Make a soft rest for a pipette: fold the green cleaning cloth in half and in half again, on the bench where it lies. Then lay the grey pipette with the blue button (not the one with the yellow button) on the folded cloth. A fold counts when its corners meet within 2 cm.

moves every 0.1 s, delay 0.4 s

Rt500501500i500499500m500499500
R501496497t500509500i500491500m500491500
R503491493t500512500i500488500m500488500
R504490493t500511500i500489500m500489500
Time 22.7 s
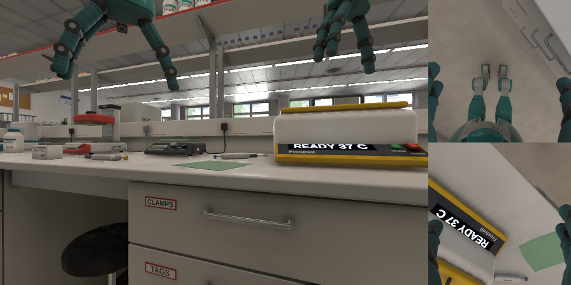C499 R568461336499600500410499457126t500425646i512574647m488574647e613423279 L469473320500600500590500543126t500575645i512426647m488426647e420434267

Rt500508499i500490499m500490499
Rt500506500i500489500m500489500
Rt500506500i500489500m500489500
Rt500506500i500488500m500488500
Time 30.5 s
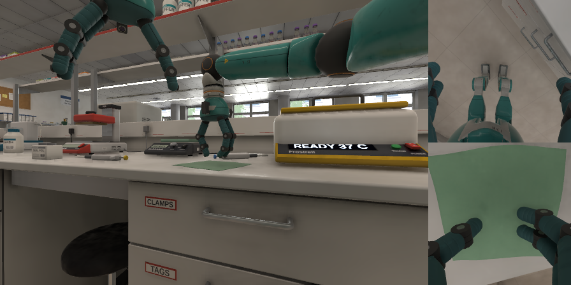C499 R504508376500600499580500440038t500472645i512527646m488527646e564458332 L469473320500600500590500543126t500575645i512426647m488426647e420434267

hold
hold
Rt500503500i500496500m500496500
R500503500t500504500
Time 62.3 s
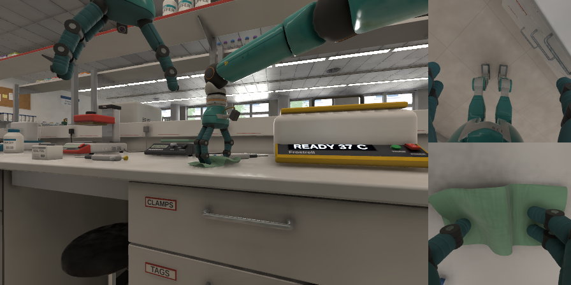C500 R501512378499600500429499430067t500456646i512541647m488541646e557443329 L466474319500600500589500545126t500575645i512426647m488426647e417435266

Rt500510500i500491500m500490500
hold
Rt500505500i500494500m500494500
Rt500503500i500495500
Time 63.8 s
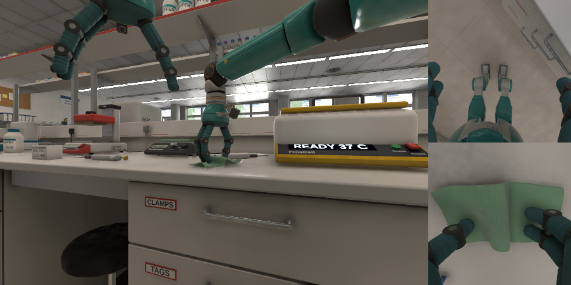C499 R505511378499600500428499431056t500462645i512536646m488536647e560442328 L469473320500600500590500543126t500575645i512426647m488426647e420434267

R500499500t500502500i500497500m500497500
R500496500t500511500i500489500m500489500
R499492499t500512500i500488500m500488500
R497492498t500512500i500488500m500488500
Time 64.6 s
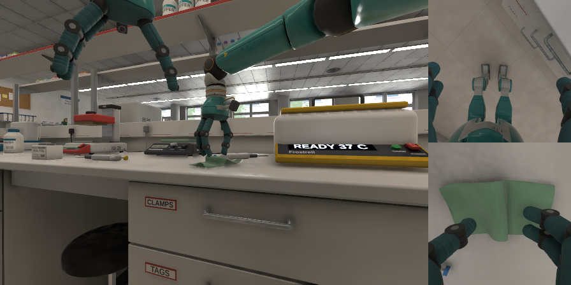C499 R505505378499600500428499431049t500466646i512533647m488533647e560440327 L469473320500600500590500543126t500575645i512426647m488426647e420434267

Rt500504499i500496499m500497499
Rt500512496i500490497m500490497
Rt500501500i500499500m500499500
Rt500506499i500495499m500496500
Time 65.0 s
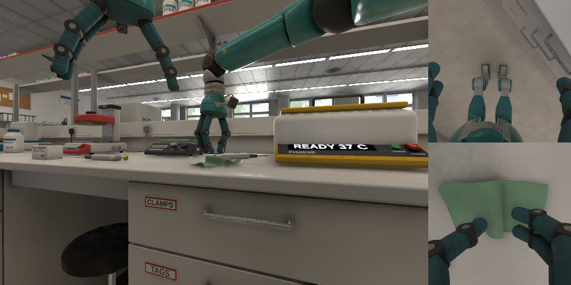C499 R504504377499600500428499431028t500477645i512522647m488522646e560439327 L469473320500600500590500543126t500575645i512426647m488426647e420434267

Rt500496502i500503501m500503502
Rt500503500i500497500m500498500
Rt500496501i500503501m500501501
hold
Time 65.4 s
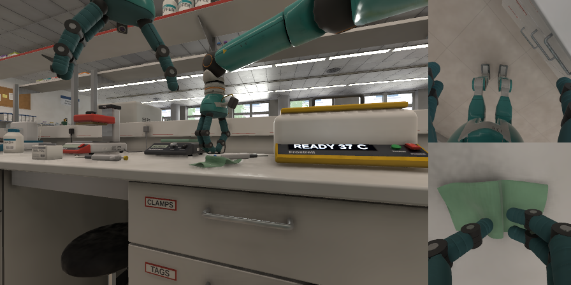C499 R504504377499600500428499431017t500483644i512516646m488518645e560439327 L469473320500600500590500543126t500575645i512426647m488426647e420434267

Rt500497501
Ri500500501m500499500
R500503500t500502500i500498500m500498500
R500508500t500506498i500495498m500495498
R500511501t500502499i500498499m500498499
R500512501t500499500i500501500m500501500
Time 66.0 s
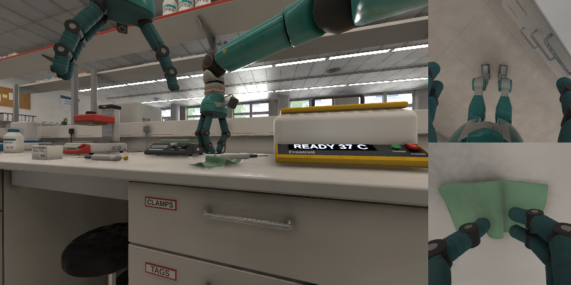C499 R504504377499600500428499431020t500481645i512518646m488518647e560439327 L469473320500600500590500543126t500575645i512426647m488426647e420434267

R500511500t500498501i500502501m500502501
R500511500
R500508500
R500504500
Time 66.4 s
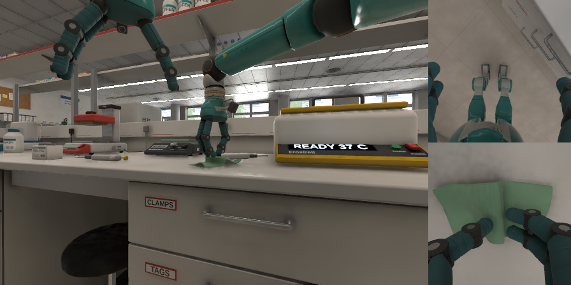C499 R504508377499600500428499431014t500484644i512515646m488515646e560441327 L469473320500600500590500543126t500575645i512426647m488426647e420434267

hold
hold
R500496500t500494500i500506500m500506500
R500493500t500486500i500514500m500516500
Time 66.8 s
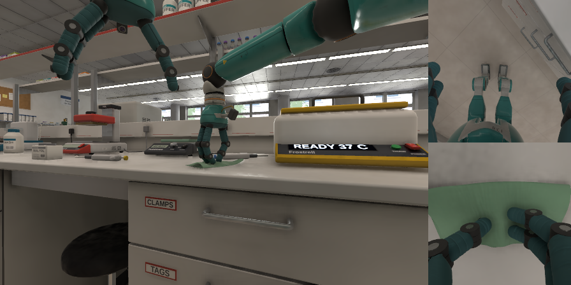C499 R504512377499600500428499431017t500482645i512517646m488517646e560442328 L469473320500600500590500543126t500575645i512426647m488426647e420434267

R501491501t500483500i500517500m500519500
R502493502m500513500
R501496501
Ri500503500
R500500500
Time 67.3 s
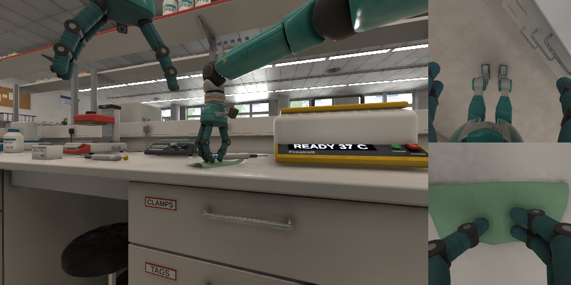C499 R504510377499600500428499431028t500476645i512522647m488522647e560442328 L469473320500600500590500543126t500575645i512426647m488426647e420434267

hold
hold
R500503500
R500506500
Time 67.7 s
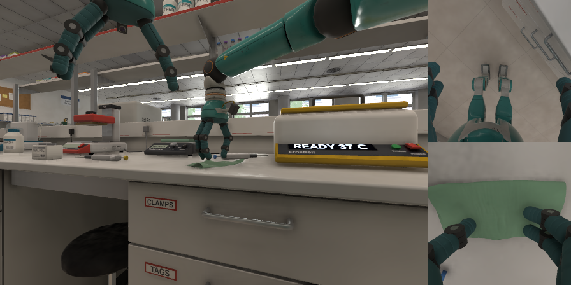C499 R505508378499600500428499431053t500464645i512534647m488535647e561441327 L469473320500600500590500543126t500575645i512426647m488426647e420434267

R500507500
R500507500
R500507500
R500506500
hold
R500503501
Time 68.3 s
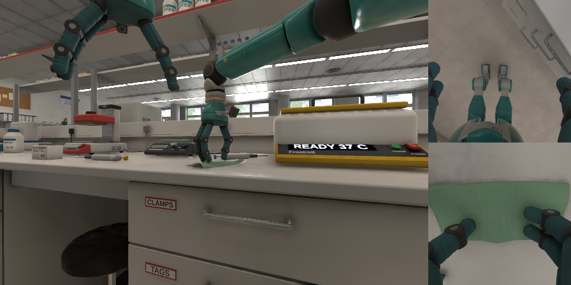C499 R505510378499600500428499431053t500464645i512535647m488535647e561442328 L469473320500600500590500543126t500575645i512426647m488426647e420434267

hold
Ri500501500
Rt500504500i500496500m500496500
Rt500512500i500489500m500488500
